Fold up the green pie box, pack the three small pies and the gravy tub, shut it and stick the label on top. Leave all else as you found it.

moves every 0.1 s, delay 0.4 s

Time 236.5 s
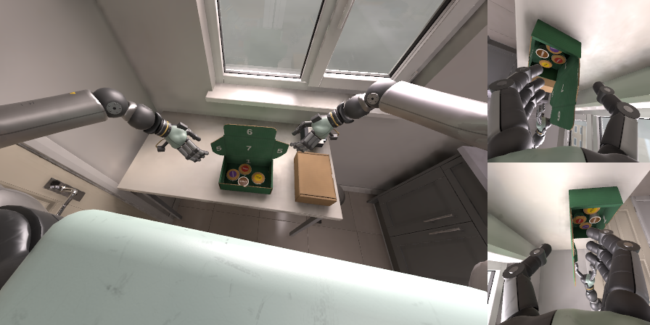C558 R556633360436577507489500401056t500462645i523536647m500536647r477536647e618550284 L454633357558580514470505595079t500550645i523452646m500453647r477453647e365551293 E511558

hold
hold
L502500500
hold
hold
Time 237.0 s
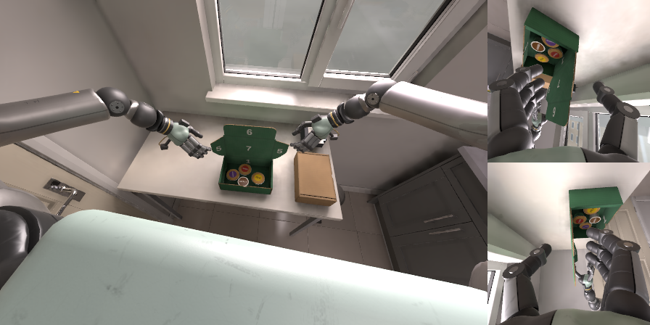C558 R556633360436577507489500401056t500462645i523536647m500536647r477536647e618550283 L455633359559579516468506595079t500550645i523452646m500453647r477453647e365551294 E511558

L500499498
hold
R498502497501500500500t500504500i500496500m500496500r500496500 L502502499t500497500i500504500m500503500r500503500
R494506495502501500500t500505500i500495500m500493500r500494500 L505507501t500493500i500507500m500507500r500507500
R492509493502501500500t500505500i500495500m500495500 L508511502t500490500i500510500m500510500r500510500
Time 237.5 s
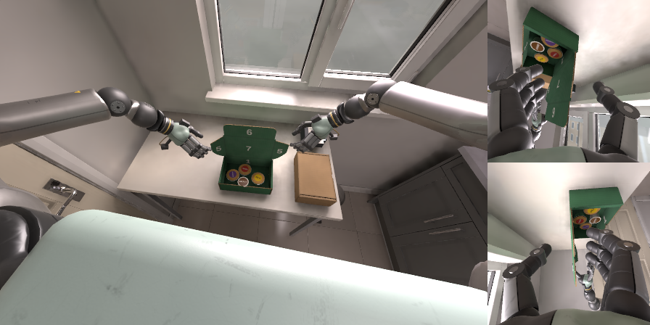C558 R555633360436577507489500401056t500462645i523536647m500536647r477536647e618550283 L455633359559579515468506595079t500550645i523452646m500453647r477453647e365551293 E511558

R491511493502501500500t500505500i500495500m500495500r500494500 L509512501t500490500i500511500m500511500r500511500
R491511494502501500500t500505500i500494500m500495500r500495500 L508511501t500492500i500512500m500512500r500511500
R490511496502501500500t500505500 L508511502t500491500i500512500m500512500r500512500
R489511498t500504499i500498499r500497499 L508511503t500490500i500505500m500505500r500505500
R490512500t500501500i500499500r500499500 L509510503t500495500i500505500m500505500r500505500
